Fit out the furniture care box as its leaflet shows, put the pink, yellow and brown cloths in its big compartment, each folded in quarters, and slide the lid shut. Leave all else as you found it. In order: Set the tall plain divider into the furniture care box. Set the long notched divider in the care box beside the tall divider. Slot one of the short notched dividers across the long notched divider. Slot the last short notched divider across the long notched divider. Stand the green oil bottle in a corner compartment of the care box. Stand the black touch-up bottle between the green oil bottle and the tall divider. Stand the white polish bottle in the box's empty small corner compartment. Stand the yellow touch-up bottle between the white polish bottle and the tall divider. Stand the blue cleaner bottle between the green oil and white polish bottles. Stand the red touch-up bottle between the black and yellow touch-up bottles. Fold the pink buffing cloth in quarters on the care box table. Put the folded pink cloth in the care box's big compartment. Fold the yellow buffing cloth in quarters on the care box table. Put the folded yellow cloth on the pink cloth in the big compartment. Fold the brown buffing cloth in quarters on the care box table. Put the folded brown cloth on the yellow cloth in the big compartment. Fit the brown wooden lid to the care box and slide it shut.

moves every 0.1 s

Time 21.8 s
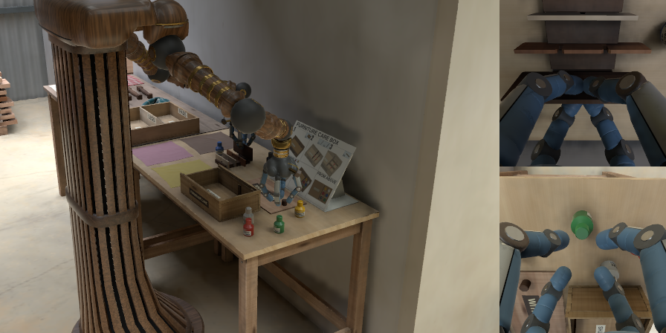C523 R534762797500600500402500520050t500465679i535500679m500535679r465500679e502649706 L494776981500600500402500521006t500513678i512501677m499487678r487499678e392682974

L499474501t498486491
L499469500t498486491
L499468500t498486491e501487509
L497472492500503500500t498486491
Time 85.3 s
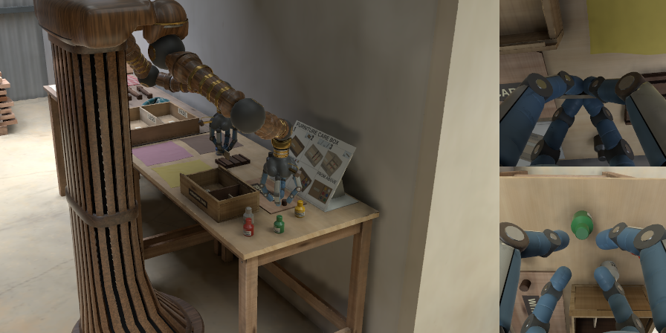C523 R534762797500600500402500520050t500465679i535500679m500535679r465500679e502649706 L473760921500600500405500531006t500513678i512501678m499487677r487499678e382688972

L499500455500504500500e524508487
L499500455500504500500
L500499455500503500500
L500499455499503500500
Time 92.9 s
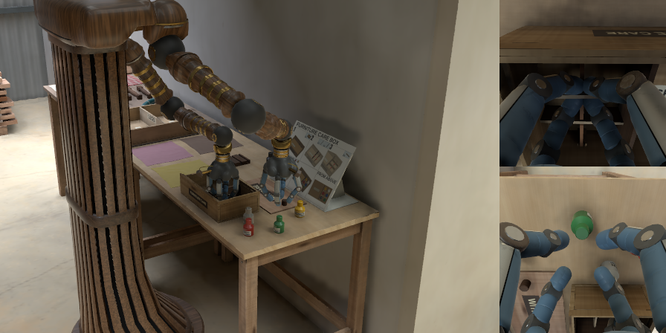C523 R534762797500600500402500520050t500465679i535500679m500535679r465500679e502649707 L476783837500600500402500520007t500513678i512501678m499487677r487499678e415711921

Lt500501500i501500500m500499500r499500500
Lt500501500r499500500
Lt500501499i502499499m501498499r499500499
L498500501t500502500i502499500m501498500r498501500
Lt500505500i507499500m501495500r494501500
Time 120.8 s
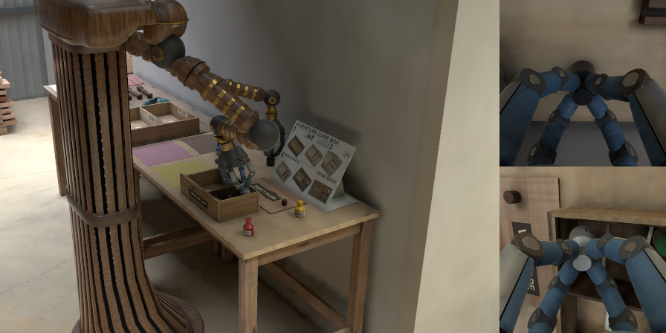C523 R496770843532595504407531521018t500481678i518500679m500519678r480500679e515679747 L529782967500600500402500520019t500517679i519500678m500479679r480500678e430679953

R498505500
R498505500
R499505500
R499505500
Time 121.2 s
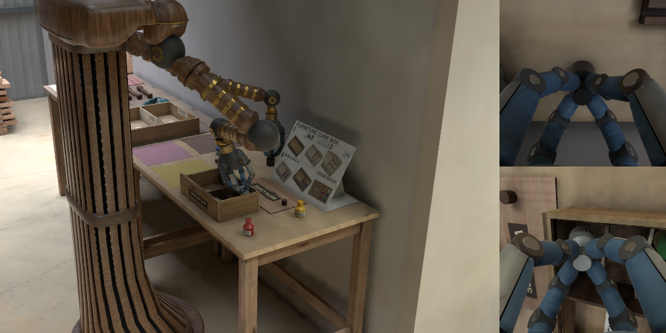C523 R496773843532595504407530521018t500481678i518500679m500519678r480500679e514680748 L529782967500600500402500520019t500517679i519500678m500479679r480500678e430679953

R499504500
R498504500
R498505500
R498505500
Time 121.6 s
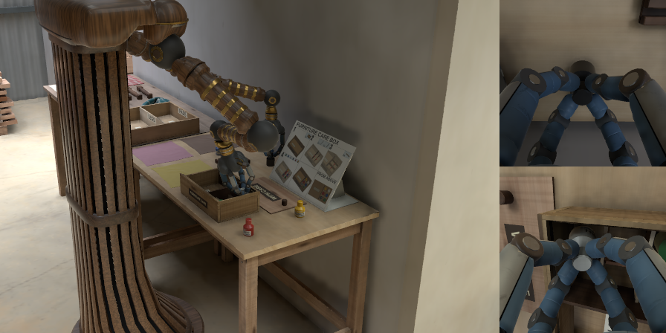C523 R496775843532595504407531521018t500481678i518500679m500519678r480500679e514681748 L529782967500600500402500520019t500517679i519500678m500479679r480500678e430679953

R499505500
R499505500
R498505500
R498504500
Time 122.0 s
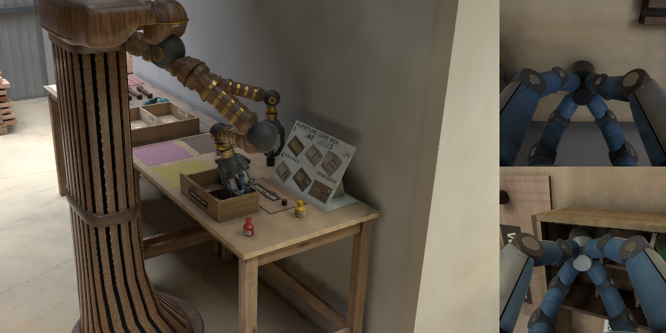C523 R496778843532595504407530521018t500481678i518500679m500519678r480500679e514681748 L529782967500600500402500520019t500517679i519500678m500479679r480500678e430679953

R499504500
R499505500
R499505500
hold
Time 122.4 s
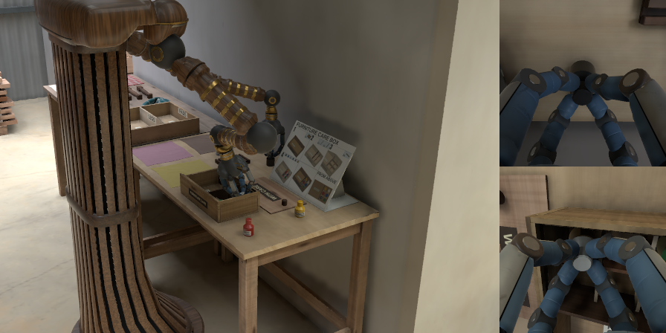C523 R496780843532595504407530521018t500481678i518500679m500519678r480500679e513682749 L529782967500600500402500520019t500517679i519500678m500479679r480500678e430679953

R499500500
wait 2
Rt500506497i490501495m499491495r510500495
Rt500501500i499500500m500499500r501500500
Rt500499500i501500500m500501500r499500500
Rt500499500i501500500m500501500r499500500
Rt500498499i502500499m500502499r498500499
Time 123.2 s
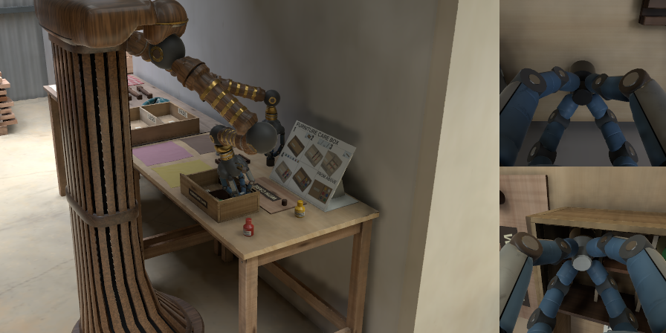C523 R496780843532595504407530521022t500479679i520500679m500521679r478500679e513682749 L529782967500600500402500520019t500517679i519500678m500479679r480500678e430678953

Rt500498499i502500499m500503499r498500499
Rt500497500i503500500m500503500r497500500
Rt500498500i503500500m500503500
hold
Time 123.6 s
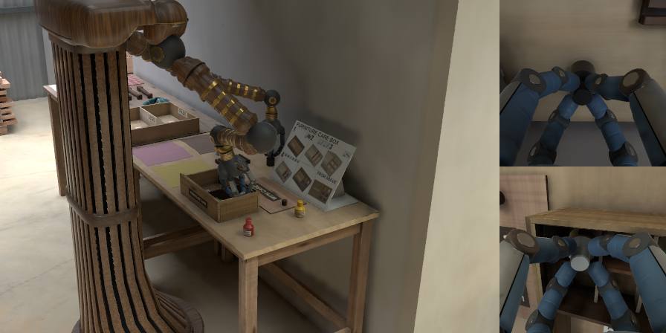C523 R496780843532595504407530521028t500476678i523500679m500524678r476500679e513682749 L529782967500600500402500520019t500517679i519500678m500479679r480500678e430679953

Rm500501500
hold
hold
R499497500
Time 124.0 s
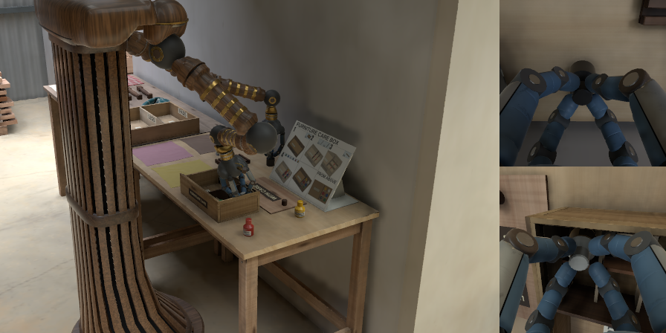C523 R496780843532595504407530521029t500476678i523500678m500524678r475500679e513682749 L529782967500600500402500520019t500517679i519500678m500479679r480500678e430679953

R499495500 Lt499488494i483499490r517501491
R499494500
R498493500 Lt499488494
R498493500 Lt499488493
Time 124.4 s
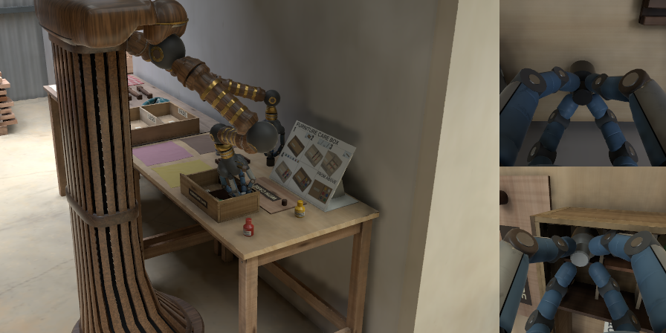C523 R496778843532595505407530521029t500476678i524500678m500524678r475500679e514681749 L529782967500600500402500520019t500517679i518500678m500479679r480500678e430679953

R499494500 Lt499488493
R499494500 Lt499488493
R498493500i501500501e500500499 L498498500t499488494
R498488499t500499501m500501501e501499498 L498494500t499488494i484499491
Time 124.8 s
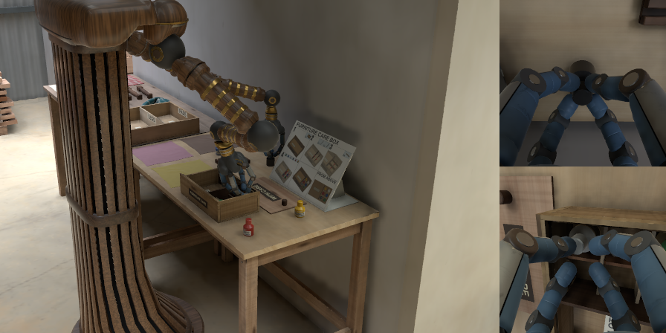C523 R496775843532595504407530521029t500476678i524500679m500524678r475500679e514681748 L529782967500600500402500520019t500517679i518500678m500479679r480500678e430679953

R498482499i501500500e503495497 L498489500t499488494
R499479499i501500500e504493498 L498487500t499488493
R500480498500500501500 L499487499t499488493
R508482496499500504500 L498488499t499488493
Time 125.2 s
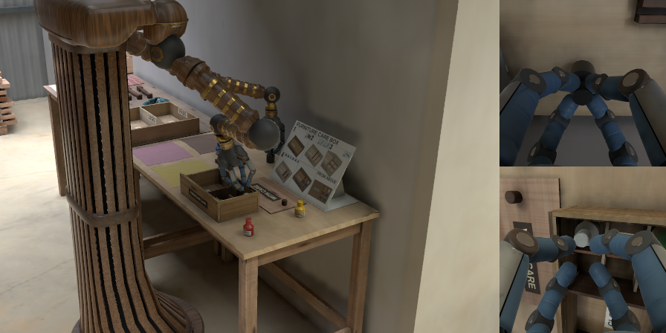C523 R496767842531595505407530522031t500475679i525500679m500526679r475500679e515678746 L528777967500600500402500520019t500517679i518500678m500479679r480500678e428678956

R517483494499499507500 L498487499t499488494
R522483493500499509500 L495484497t499488494
R523484492500500509500t500497500i503500500m500502500r497500500 L492481493t499488494
R527491493500500507500t500494500i506500500m500505500r494500500 L490479492t499488493
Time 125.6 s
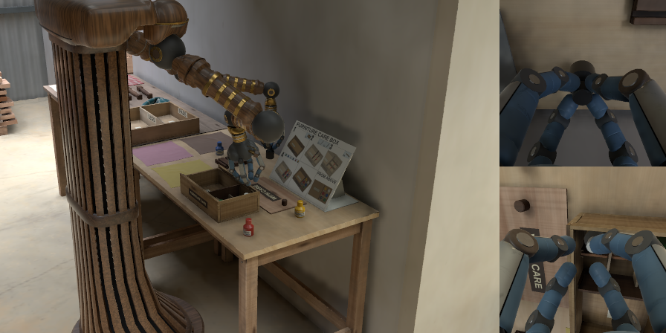C523 R505760839520598504404519520032t500474679i526500679m500526679r475500679e518668739 L527771966500600500402500520019t500517679i518500678m500479679r480500678e424678959

R531500494499500505500 L489479492t499488493
R533504494499500505500e503488495 L489480492t499488493
R534504494499500504500m500502500e503490495 L489482490t499488493
R534504493499500504500 L485486482t499488493e491502506
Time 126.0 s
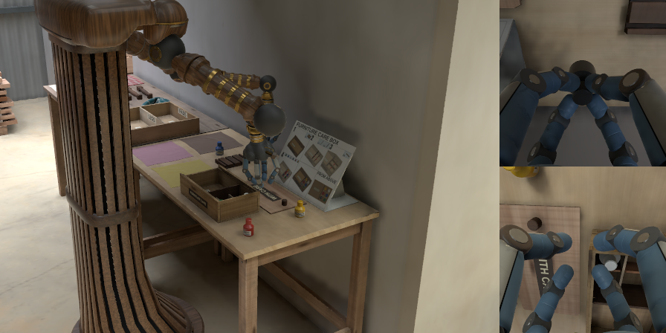C523 R519761837512599502403511520042t500469679i531500679m500530679r470500679e520661736 L523762962501600501402500520019t500517679i518500678m500479679r480500678e419678963

R534503494500500504500 L480490473t499488494e487506505
R533503494500500503500 L478492469t499488494e486509502
R533503493499500503500 L477493469t499488494r518501490e488510500
R533504494499500503500 L478493469t499488493e489510499
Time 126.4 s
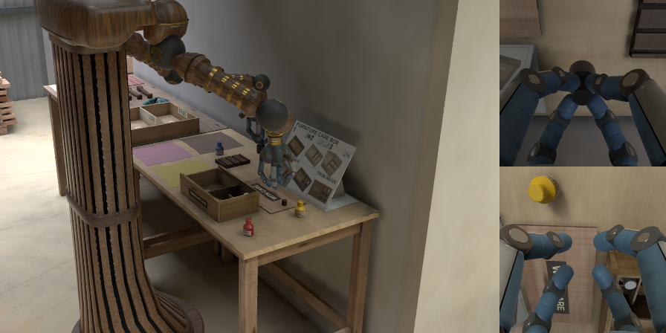C523 R534763834506600501402506520042t500469679i531500679m500531679r469500679e522657736 L515759949501600501402500520019t500517679i518500678m500479679r480500678e411682965

R534504495500500503500 L478493469t499488493e490510498
R533504494500500504500 L478493470t499488493e491509497
R532504494499500503500 L478493469t499488494e492509496
R524509496499500502500 L478493469t499488494e493509496
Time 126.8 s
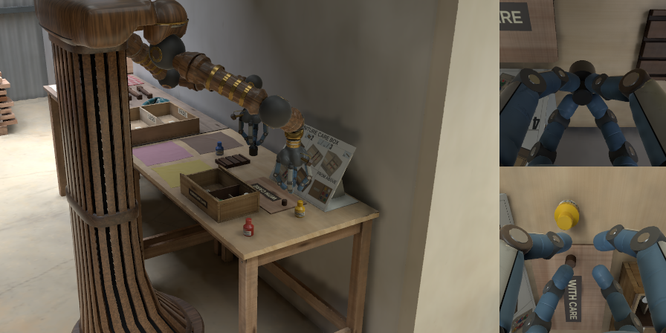C523 R549766832500600500402500520042t500469679i531500679m500531679r469500679e524655738 L506756935501600501402500520019t500517679i518500678m500479679r480500678e405687964

R515513498 L478492469t499488494e494508496
R511515500 L477493469t499488493e494508495
R509515500 L479493472t499488493
R505509500 L487496482t499488493
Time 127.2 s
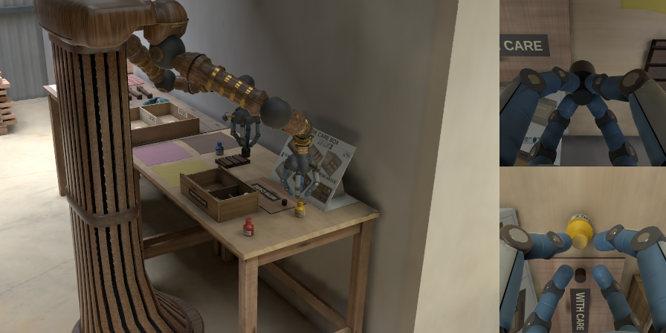C523 R556772832499600500402499520042t500469679i531500679m500531679r469500679e524658742 L497753922501600501402501520019t500517679i518500678m500479679r480500678e401691962

Lt499488493
R499499500 Lt499488494
Lt499488494
L498499501t499488494
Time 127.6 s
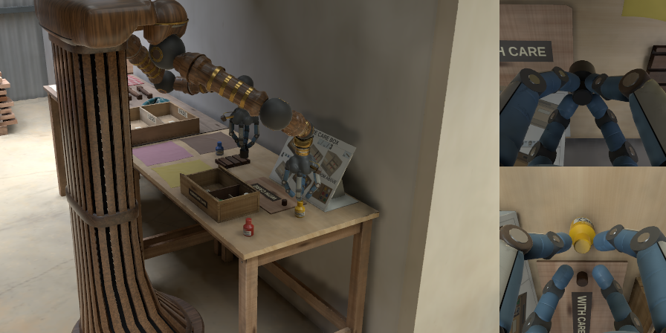C523 R556773831499600500402499520042t500469679i531500679m500531679r469500679e524658742 L497753920500600500402500520019t500517679i518500678m500479679r480500678e401692962

Lt499488493
R498498500 Lt499488493
R498498500 Lt499488493
Lt499488493
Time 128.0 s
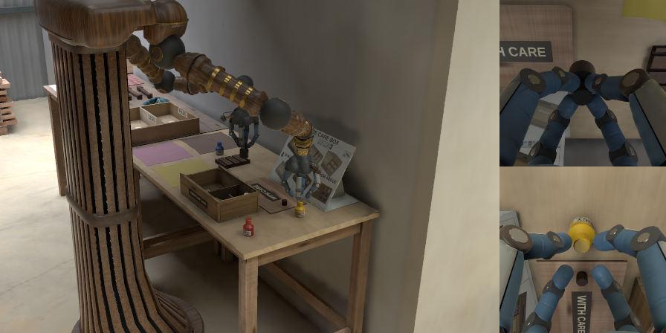C523 R556773831499600500402499520042t500469679i531500679m500531679r469500679e524658742 L496753920500600500402500520019t500517679i518500678m500479679r480500678e401692962

Lt498488494
Lt498488494
Lt498488494
R498500500 L496499491t498488493
R498502500 L490499476499500502500t498488493
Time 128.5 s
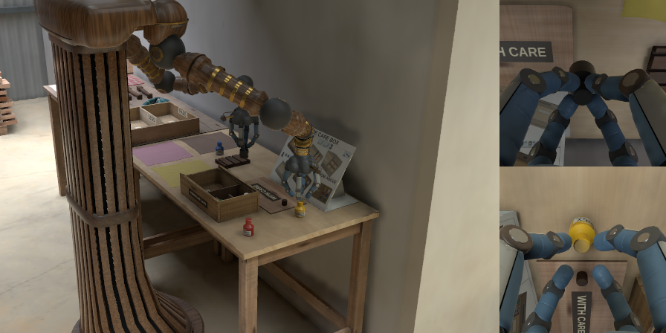C523 R556773831499600500402499520042t500469679i531500679m500531679r469500679e524658742 L496753919500600500402500520019t500517679i518500678m500479679r480500678e401692962

R499504500 L486498465498500503500t498488493
R499504499 L486498462498500503500t498488494
R499504500500500499500 L486499462498500503500t498488494e513500493
R499504500 L486499463498500504500t498488494e517491500
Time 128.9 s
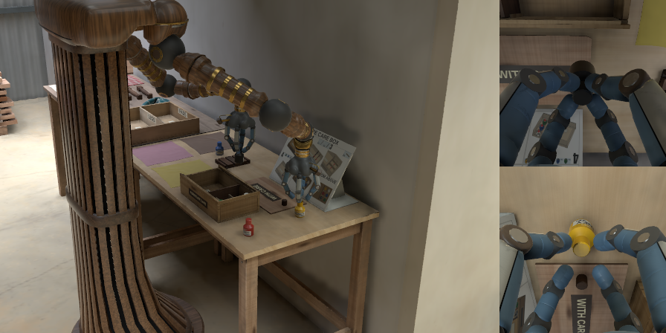C523 R556775831500600500402500520042t500469679i531500679m500531679r469500679e524660742 L491752902495600497402496520019t500517679i518500678m500479679r480500678e404695957

R498504501 L486498464497500503500t498488493e516494496
R498504501 L486498463497500503500t498488493e516494496
R499504500 L485499463497500504500t498488493e518493495
R499504500 L486499464498500503500t498488493e516498490
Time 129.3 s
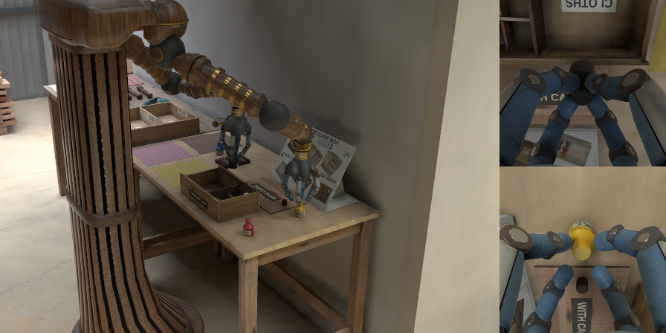C523 R556778831500600500402500520042t500469679i531500679m500531679r469500679e524661743 L485752886490599494402492520019t500517679i518500678m500479679r480500678e411692956

R499504500 L486499463498500503500t498488494e513504485
R499504500 L486499462497500503500t498488494e517498489
R499504500 L486498463497500503500t498488494e520493492
R499504500 L486498464497500503500t498488493e517498487
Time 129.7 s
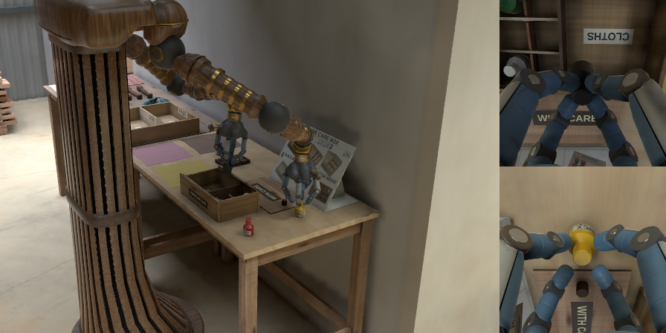C523 R556780831500600500402500520042t500469679i531500679m500531679r469500679e523662744 L480752869486599491403488520019t500517679i518500678m500479679r480500678e418691951

R499504500 L486499463497500503500t498488493e512505482
R498504500 L486499463497500503500t498488493
R498503500 L487500467498500503500t498488493
L489501474499500503500t498488494
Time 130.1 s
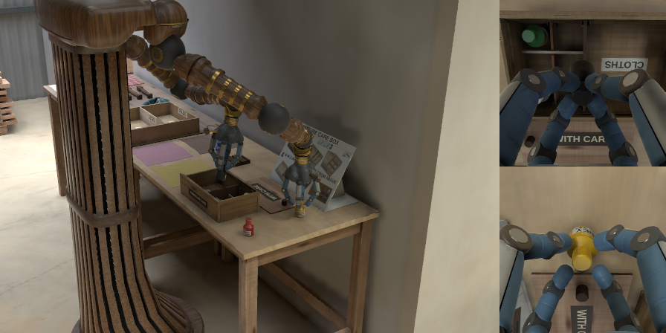C523 R556782831500600500402500520042t500469679i531500679m500531679r469500679e523663744 L475752853481597488404484521019t500517679i518500678m500479679r480500678e423694943

L490503479500501503500t498488494
L491504481499501502500t498488494
L491504481499500502500t498488493i485499491
L491504481500500503500t498488493
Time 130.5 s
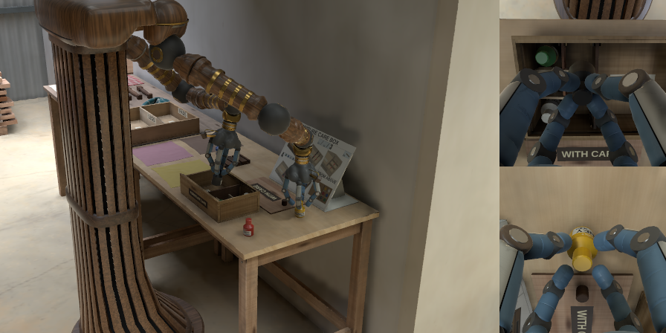C523 R556782831500600500402500520042t500469679i531500679m500531679r469500679e523663744 L471754844477597488404480522019t500517679i519500678m500479679r480500678e426696936

L492503485t498488493
Lt498488494
L498499499t498488494
L499499501499500500500t498488494
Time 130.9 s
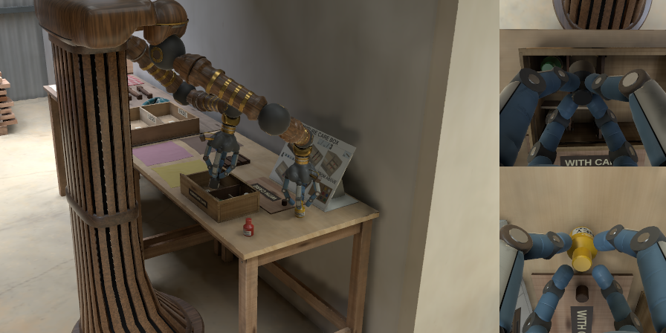C523 R556782831500600500402500520042t500469679i531500679m500531679r469500679e523663744 L470754840475596488405478522019t500517679i519500678m500479679r480500678e427697933

Lt498488493
Lt498488493
Lt498488493
Lt498488494
Lt498488494
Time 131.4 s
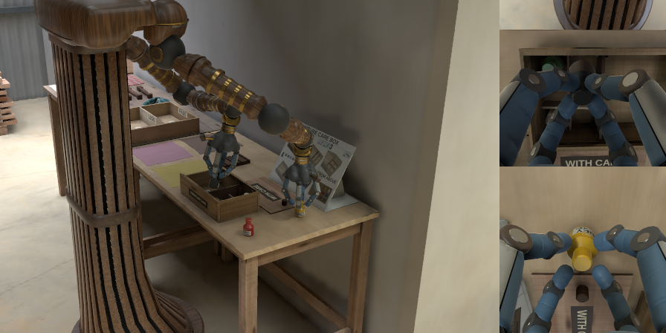C523 R556782831500600500402500520042t500469679i531500679m500531679r469500679e523663744 L470755840475596487405478522019t500517679i519500678m500479679r480500678e427697933

L499500501t498488494
Lt498488493
Lt498488493
Lt498488493
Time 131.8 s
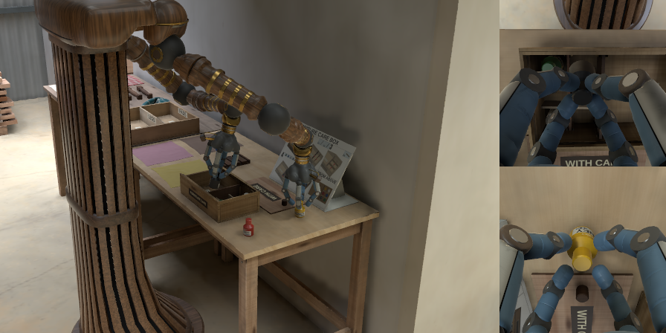C523 R556782831500600500402500520042t500469679i531500679m500531679r469500679e523663744 L470755840475596487405478522019t500517679i519500678m500479679r480500678e427697933

Rt500503500i497500500m500497500r503500500 L498500500t498488494
Rt500505500i495500500m500495500r505500500 L498504500t498488494e503497500
Rt500505500i495500500m500495500r505500500 L498509501t498488494
Rt500505500i494500500m500494500r505500500 L499511501t498488493
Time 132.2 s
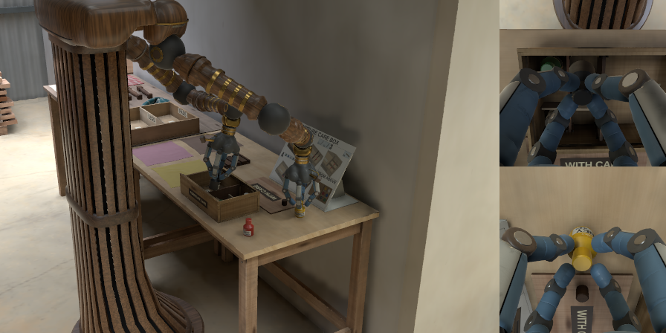C523 R556782831500600500402500520034t500473679i527500679m500527679r473500679e523663744 L470757840475596487405478522019t500517679i519500678m500479679r480500678e427697934

Rt500505500i494500500m500494500r505500500 L498512500t498488493
Rt500505500i494500500m500494500r505500500 L498511500t498488493r519501489
Rt500505500i494500500m500494500r506500500 L498511501501501500500t498488493i485499492
Rt500505500i494500500m500494500r506500500 L498511501t498488494
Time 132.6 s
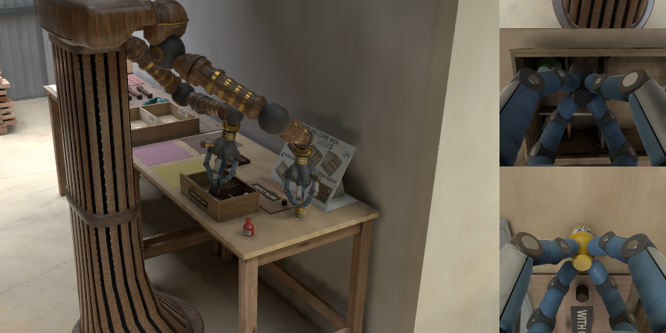C523 R556782831500600500402500520022t500479679i521500679m500521680r479500679e523663744 L470762840475596488405478522019t500517679i519500678m500479679r480500678e426698933

Rt500500499i494500499m500498499r501500499 L498512500t498488494
Rt500504498i493500496m500492496r507500496 L499512500t498488494
Rt500509495i487500492m500485492r514500492 L499510500t498488493
Rm500486492 L498505500t498488493
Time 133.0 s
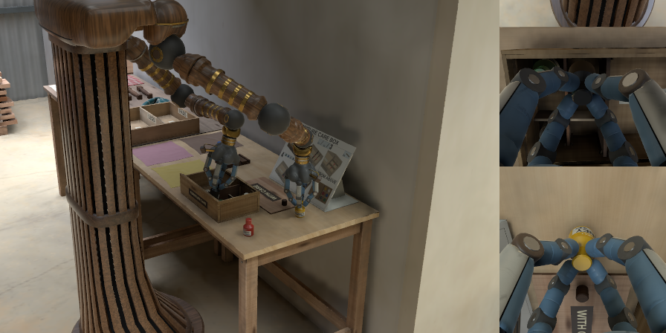C523 R556782831500600500402500520019t500480679i518500679m500519679r480500679e523663744 L470768840474596488405477523019t500517679i519500678m500479679r480500678e425700932

Lt498488493
Lt498488494
Lt498488494
L499500501t498488494
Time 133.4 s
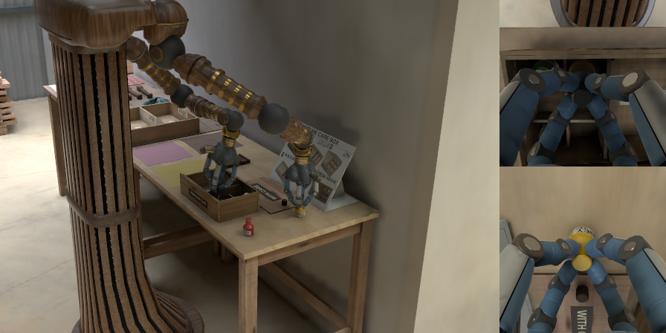C523 R556782831500600500402500520018t500480679i518499679m500519679r480499679e523663744 L470768840475596488405478523019t500517679i519500678m500479679r480500678e425700932

L499502501t498487493
L499504500t498487493
L498505500t498488493
L498505500t498488493
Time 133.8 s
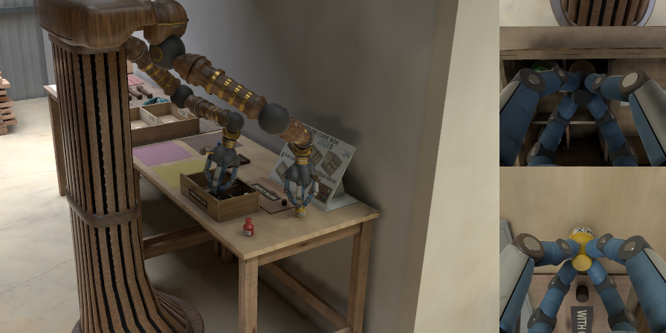C523 R556782831500600500402500520018t500480679i518499679m500519679r480499679e523663744 L470770840475596488405478523019t500517679i519500678m500479679r480500678e424700931

L499505501t498488493
L499505500500500499500t498488493r518502490
L498505500t498488494
L498504500t498488494
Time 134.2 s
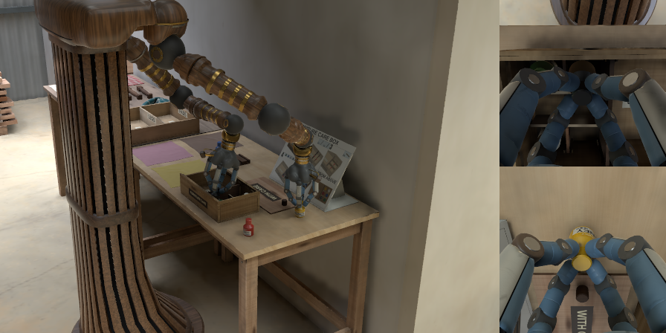C523 R556782831500600500402500520018t500480679i518499679m500519679r480499679e523663744 L470773840475596488405478522019t500517679i519500678m500479679r480500678e423701931

L499504501t498488494
L499505501t498487493
L499505500t498487493e502499500
L498505500t498487493e502499500
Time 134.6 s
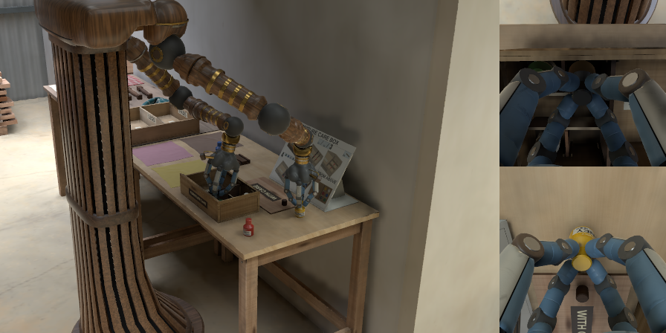C523 R556782831500600500402500520018t500480679i518499679m500519679r480499679e523663744 L470775840475596488405478522019t500517679i519500678m500479679r480500678e423701931

L498505500t498487493e501500499
L499505501t498487493
Rm500488494 L499505501t498487493
L498505500t498487493
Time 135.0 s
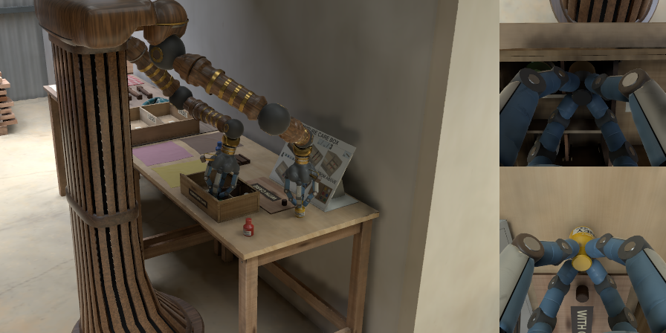C523 R556782831500600500402500520018t500480679i518499679m500519679r480500679e523663744 L470777840475596488405478523019t500517679i519500678m500479679r480500678e423702930

L498505500t498487493
L499505500t498487493
L499503501t498487493
Lt498487493
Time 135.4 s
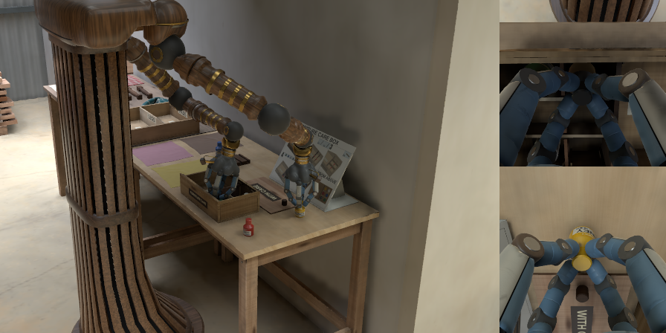C523 R556782831500600500402500520019t500480679i518499679m500519679r480500679e523663744 L470780840475596489405478522019t500517679i519500678m500479679r480500678e423702930

Lt498487493
L499500500t498487493
Lt498487493
Lt499493496i492499496m499510495r511501495
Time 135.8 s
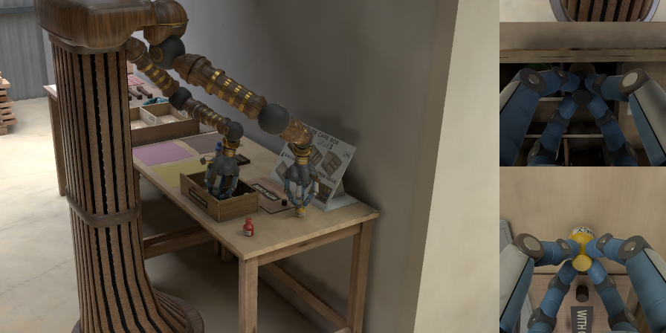C523 R556782831500600500402500520019t500480679i518499679m500519679r480500679e523663744 L470780840475596488405478522019t500517679i519500678m500479679r480500678e423702930

Lt500499500i499500500m500501500r501500500
Lt500501500i501500500m500499500r499500500
L498501500t500501500i501500500m500499500r499500500
Lt500502499i502500499m500498499r498500499
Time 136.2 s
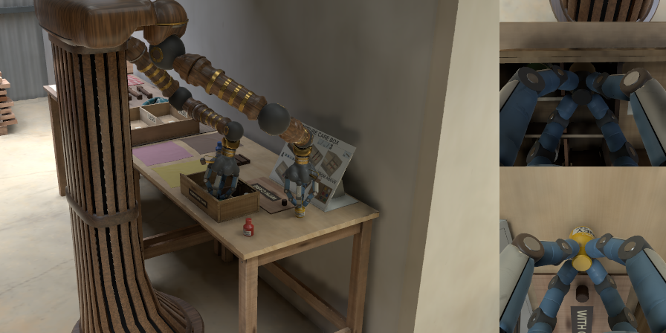C523 R556782831500600500402500520019t500480679i518499679m500519679r480500679e523663744 L470780840475596488405478522023t500520680i521500679m500477679r479500679e423702930

Lt500502499i502500499m500498499r497500499
Lt500507500i505500500m500495500r494500500
Lt500505500i505500500m500497500r492500501
Li503500501m500499501r491501502
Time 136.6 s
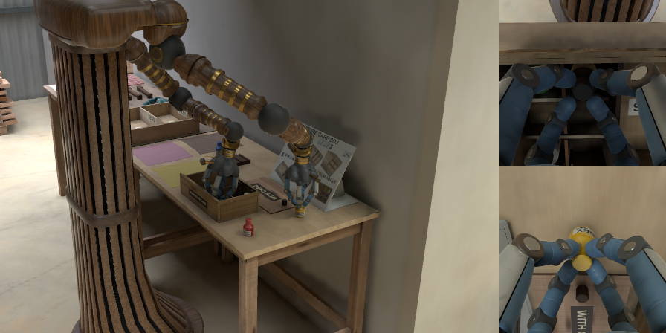C523 R556782831500600500402500520019t500480679i518499679m500519679r480500679e523663744 L470780840475596489405478523032t500526679i526500678m500474679r478499677e423703930

L499499502499499500500i500500501r491501503
Lm500501500r491502503
Lr490502504
hold
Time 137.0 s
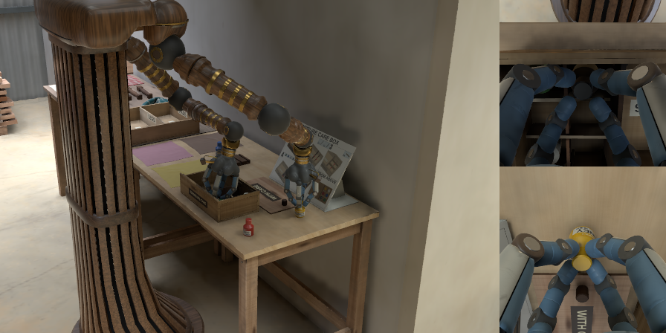C523 R556782831500600500402500520019t500480679i518499679m500519679r480500679e523663744 L470780840475596488405478522032t500526679i525500679m500475679r473500678e422703930

Lr492502503
hold
hold
L498500501
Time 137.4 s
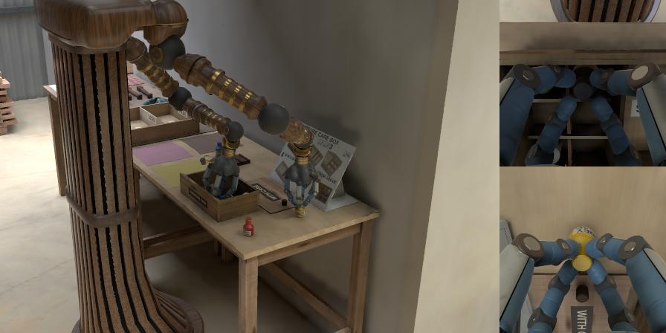C523 R556782831500600500402500520019t500480679i518499679m500519679r480500679e523663744 L470780840475596488405478522032t500526679i525500679m500475679r470500680e422703930

Lr496501501
L498498501r497501501
L499496501r498501501
Rt499509495m499488494r514500493 L499494500
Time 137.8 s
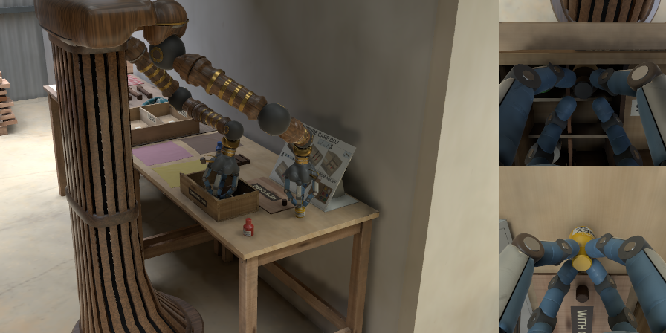C523 R556782831500600500402500520019t500481679i518499679m500519679r480500679e523663744 L470779840475596488405478522032t500526679i525500679m500475679r469501680e422703930

L499493500r500501500
L498493500r504499499
L498494500r506499499
L498494500r505499499
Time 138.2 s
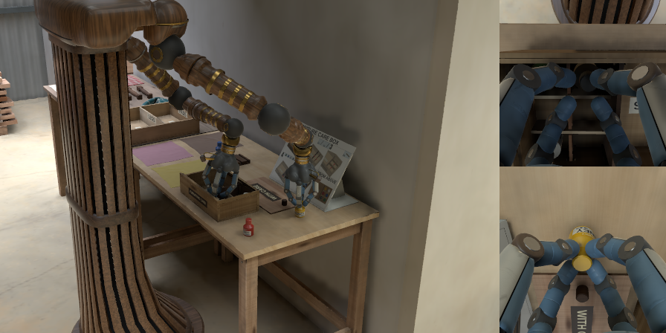C523 R556782831500600500402500520018t500481678i518500679m500519679r480500679e523663744 L470776840475596488405478522031t500526679i525500679m500475679r473501680e422702931

L499493501
L499489501
L499483501
L500480501e508492503
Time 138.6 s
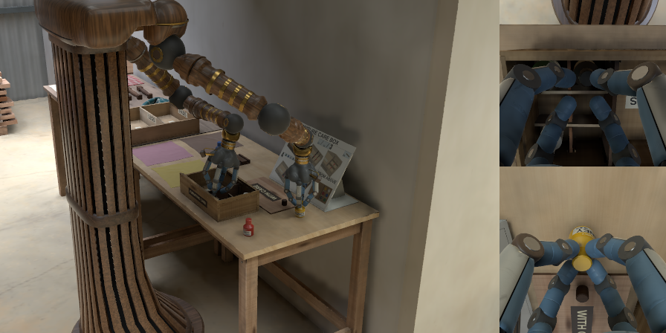C523 R556782831500600500402500520018t500481678i518500679m500519679r480500679e523663744 L470770841475596487405479522031t500526679i525500679m500475679r474500679e423701932

L500480501
R499495501 L499483509501500498500
R499490500 L498487519501500496500
R498487500 L497489526500499495500
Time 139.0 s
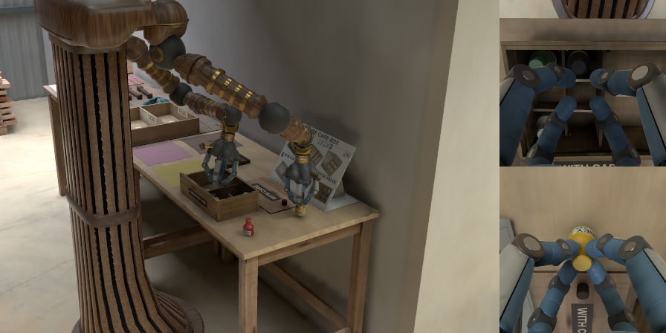C523 R557780831500600500402500520018t500481678i518500679m500519679r480500679e523662744 L470764846479597488404482521031t500526679i525500679m500475679r474500679e422699936

R498486501 L497490527500499496500t500501500i502500500m500498500r499500500
R498487501t499510495i487499492m499486492r516500491 L497494535501500497500t500506500i507500500m500493500r494500500e486493526
R499487500t499511494i485499491m499484491r517500490 L498498545502500498500t500506500e482490531
R496484501t499512493i483499490m499482490r519500489 L498500552502500498500e478490533
